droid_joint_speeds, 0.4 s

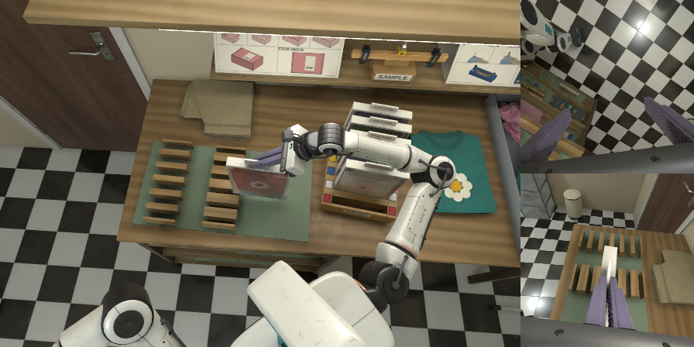R joints 107 66 -82 113 -76 65 3, 501 -178 347, 46 51 -73, 74 -67 0, 5. L joints 129 -3 84 104 54 92 81, 260 528 332, 8 -6 -100, -6 100 -6, 128. Torso joints 389. Base. Camera 148 47 1253, 33 -21 -92, -56 -83 -1

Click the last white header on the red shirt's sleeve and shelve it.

[-0.05, 0.70, 0.17, 0.11, 0.32, 0.23, -0.52, 1.00, 0.00, 0.00, 0.00, 0.00, 0.00, 0.00, 0.00, 0.00, 0.000, 0.000, 0.000, 0.000]
